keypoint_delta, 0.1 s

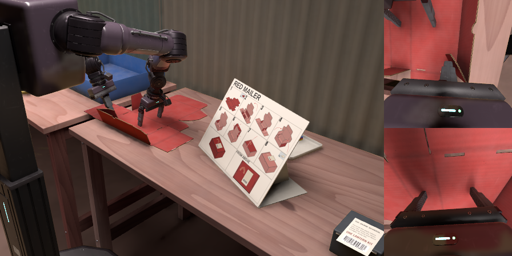R -183 707 1491, -20 96 17, -65 0 -76, 109. L -352 659 1484, 34 93 -13, -67 14 -73, 0. Base. Camera 724, 0 45 89, 100 -1 0

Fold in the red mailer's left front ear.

R498514496501499504498500496 L498507475498501497504500503 B500500500
